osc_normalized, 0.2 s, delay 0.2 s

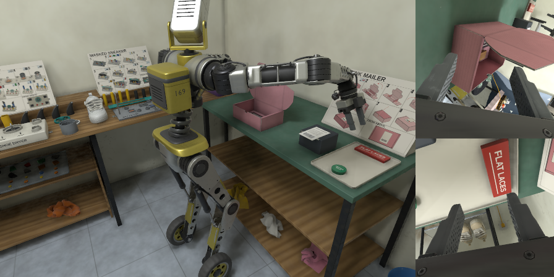R 523 -493 132, 4 -45 -89, 99 -12 11, 52. L 558 252 152, -7 -87 -50, -2 -50 87, 64. Base. Camera -533 -935 642, 49 72 -48, 81 -59 -6

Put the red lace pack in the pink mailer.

[0.035, -0.089, -0.274, 0.000, 0.000, 0.000, -0.02, 0.000, 0.000, 0.000, 0.000, 0.000, 0.000, -0.17, 0.000, 0.000, 0.000]
